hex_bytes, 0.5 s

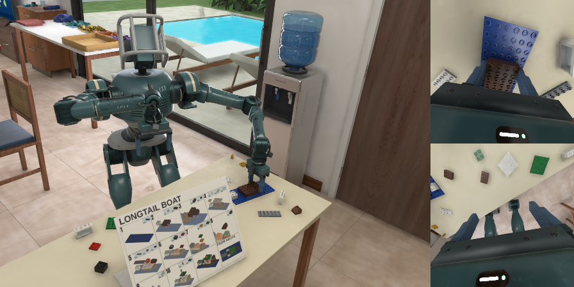R -198 699 1270, 0 100 0, -89 0 -46, 110. L 240 939 1418, 0 100 0, 55 0 -84, 62. Base. Camera 967, 3 46 89, 100 -6 0

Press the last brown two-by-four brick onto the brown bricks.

8008008008008008000008018018A880080080098C800800800
